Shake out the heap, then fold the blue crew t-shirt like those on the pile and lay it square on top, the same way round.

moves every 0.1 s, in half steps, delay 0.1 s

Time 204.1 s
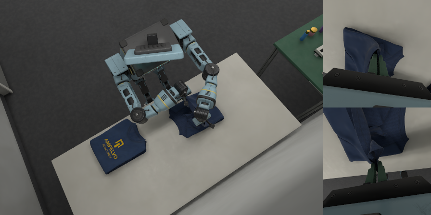C569 R517863407512599508415514449006e445828363 L546863362512599508416514448003e559820432

B500496500
hold
hold
hold
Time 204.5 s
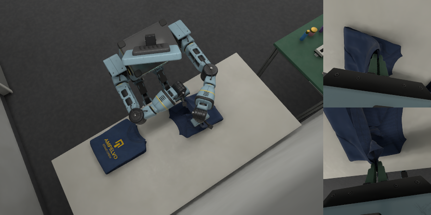C569 R516863406512599508415514449006e444828363 L544863362512599507416514448003e558820432

hold
hold
hold
hold
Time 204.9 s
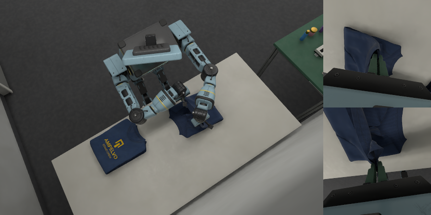C569 R516863406511599508415514449006e444827363 L544863362512599507416514448003e558820432

hold
L498500500
R493508498 L493508496
R486516493501500498500 L486516493
R481526488503500495500 L479526489501500498500
R476534487502500493500 L471532484
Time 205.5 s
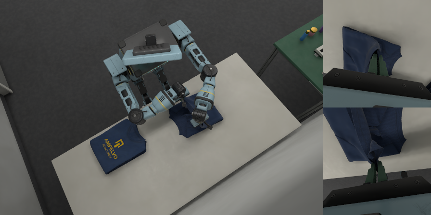C569 R514866405513599508416515449006e440830361 L542866361512599508416514448003e555821430

R474538488502500493500 L471536484501500498500
R474538488503500495500 L474536486501500496500
R477538489503500495500 L474538488
R477540489504500493500 L474540488501500498500
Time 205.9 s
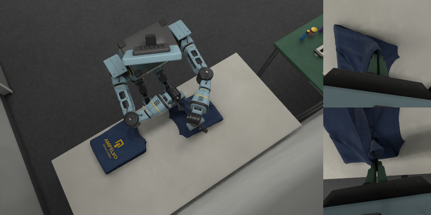C569 R509874402517598511416520449006e431837359 L536874358514599509416517448003e548825427

R477540489504500493500 L475540490501500498500
R477542489503500495500 L475542490501502496500
R480542493503500495500 L477542491
R480542495502500493500 L480542493501500498500
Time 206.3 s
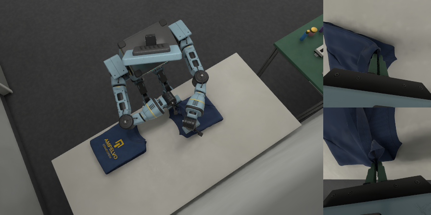C569 R504883400522597513417526450006e421844358 L531883355516598510416519449003e541829424

R484544494503500495500e463520501 L484546494
R488544495503500497500 L486544493501500498500
R493542496501500498500 L490542494
R494538499501500498500 L493538498
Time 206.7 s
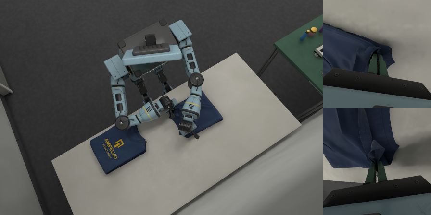C569 R501893399525596516418530450006e415849359 L527893354518598511416521449003e534833423

R496528499 L496528499
R498520499 L498518499
R500510500 L498508499
hold
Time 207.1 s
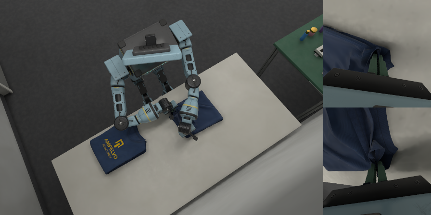C569 R500898399526595516419531450006e413851360 L527898353518598511416521449003e531835423

hold
hold
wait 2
R500500500500500498519 L500500500500500500523
hold
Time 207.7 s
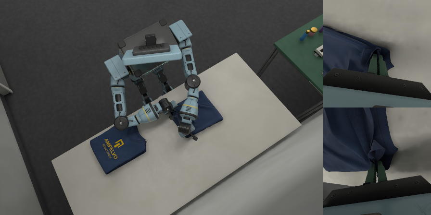C569 R500898399526595516419531450006e413851360 L526898353518598511416521449012e531836423

hold
hold
hold
hold
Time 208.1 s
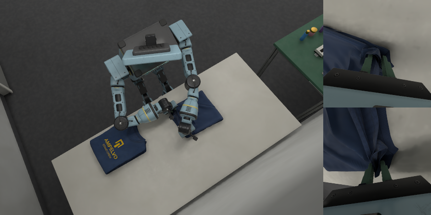C569 R500898399527595516419531450025e413851360 L526898353518598511416521449026e531836423

hold
hold
hold
hold
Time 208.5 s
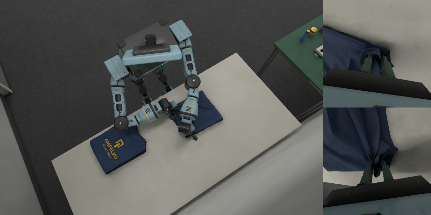C569 R500898399527595516419531450025e413851360 L526898353518598511416521449026e531836423

hold
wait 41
R491500496498500507500 L493500496497500505500
R481500490493500512504 L483500490494500510504
R476498485488500519500 L477498483491500514500
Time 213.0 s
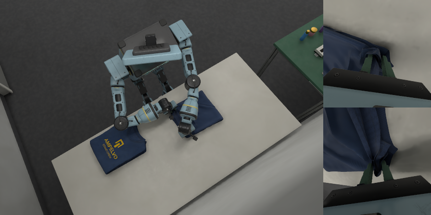C569 R499898398524596515418528450025e414850359 L525898353515598509416518449026e532836423

R471494484487500524508 L473496482488500517507
R474486486487500524500 L475488483490498517500
R479478489487500522508 L480478484493500512508
R484472494490500519500 L485470489494500510500
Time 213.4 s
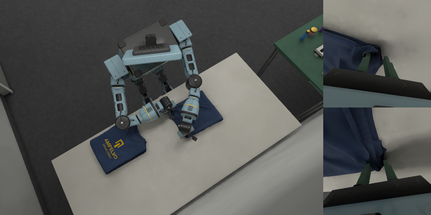C569 R493896395508600505415509448043e419845358 L520896349504600502415504448044e534835423

R493470498493500512510 L495470495498500507509
R502470501496500507500 L504470499499500502500
R507470504499500502507e518478498 L507470502498500500507
R510474508e516480498 L512474505
